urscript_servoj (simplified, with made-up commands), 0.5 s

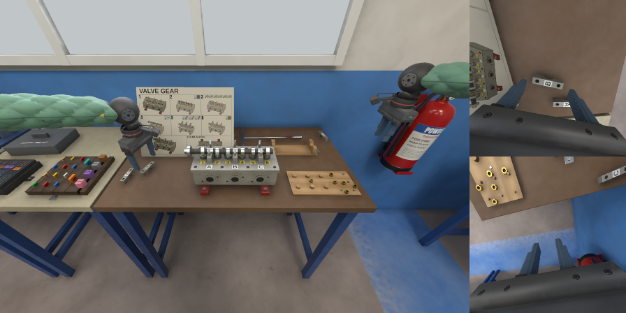R joints -45 114 38 100 105 -78 -66, 733 -563 152, 0 0 -100, 100 -1 0, 31. L joints 114 60 -124 114 -85 73 -60, 699 358 61, 0 0 -100, -94 33 0, 82. Torso joints 562. Base. Head 0 39. Camera 146 -1 531, 77 0 -64, 0 -100 0
right: servoj([-0.7849, 1.9861, 0.6609, 1.7384, 1.8276, -1.3527, -1.1454])
right: rq_move(184)
left: servoj([1.9874, 1.0546, -2.1644, 1.9835, -1.4756, 1.2765, -1.0558])
left: rq_move(66)
set_torso([0.562])
set_base([0.000, 0.000, 0.0000])
set_head([0.0000, 0.6815])

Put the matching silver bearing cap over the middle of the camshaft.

left: servoj([1.9409, 1.0502, -2.1706, 1.9757, -1.5111, 1.2397, -1.0496])
set_base([0.000, 0.000, 0.0003])
